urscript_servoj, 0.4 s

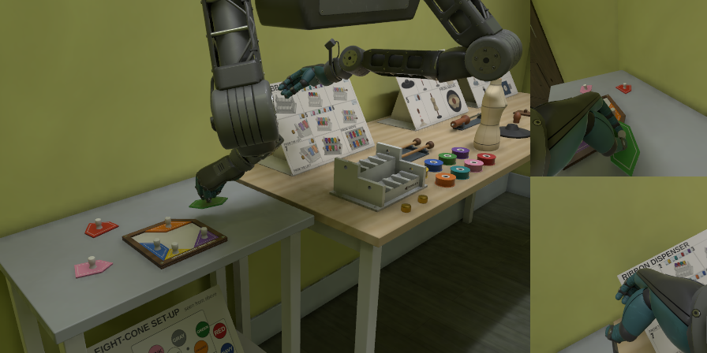R joints -48 14 -4 137 27 -25 46, 340 -144 275, 37 76 -54, 90 -44 0, 50, tips 15 14 124, 21 79 125, 4 79 126, -12 80 122. L joints -38 16 -35 110 -59 -75 147, 237 192 75, 51 -8 -86, -15 -99 1, 3, tips 15 -33 124, 16 -58 126, 7 -44 64, -10 -42 57. Torso joints 571. Base. Camera -777 756 580, 75 -55 -37, -60 -80 -2
servoj([-0.8324, 0.2513, -0.0631, 2.3897, 0.4741, -0.4344, 0.8105]) # right
rq_move(123) # right
set_thumb([0.015, 0.014, 0.124]) # right
set_index([0.021, 0.079, 0.125]) # right
set_middle([0.004, 0.079, 0.126]) # right
set_ring([-0.012, 0.080, 0.122]) # right
servoj([-0.6568, 0.2746, -0.6058, 1.9226, -1.0276, -1.3058, 2.5656]) # left
rq_move(247) # left
set_thumb([0.015, -0.033, 0.124]) # left
set_index([0.016, -0.058, 0.126]) # left
set_middle([0.007, -0.044, 0.064]) # left
set_ring([-0.010, -0.042, 0.057]) # left
set_torso([0.571])
set_base([0.000, 0.000, 0.0000])

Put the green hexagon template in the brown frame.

servoj([-0.8321, 0.2499, -0.0633, 2.3892, 0.4727, -0.4346, 0.8103]) # right
set_thumb([0.015, 0.015, 0.125]) # right
set_index([0.021, 0.079, 0.126]) # right
servoj([-0.7812, 0.6530, -0.4661, 2.0242, -0.8718, -0.9970, 2.5661]) # left
rq_move(255) # left
set_thumb([0.016, -0.044, 0.121]) # left
set_index([0.018, -0.046, 0.122]) # left
set_middle([0.007, -0.044, 0.063]) # left
set_ring([-0.010, -0.041, 0.057]) # left
set_base([0.000, 0.000, 0.0002])
